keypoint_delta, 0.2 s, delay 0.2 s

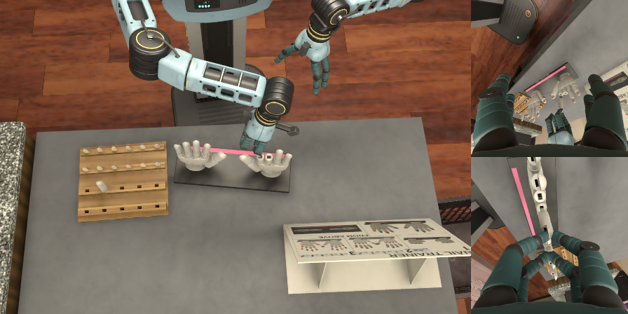R 35 1234 511, -26 96 -11, -19 -17 -97, 0, tips 19 -6 130, 19 10 131, -19 4 130, -19 -5 130. L 169 1170 687, -19 96 -18, 71 0 -71, 112, tips 18 66 131, 19 -66 131, -19 -66 131, -19 66 131. Base. Camera 1445, 0 93 36, 100 0 0

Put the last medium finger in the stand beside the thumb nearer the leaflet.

R498511499503501500504502499t500525484i500459466m500464469r500536470 L500500500500500500500500500t500499500i500500500m500500500r500500500 B500500500
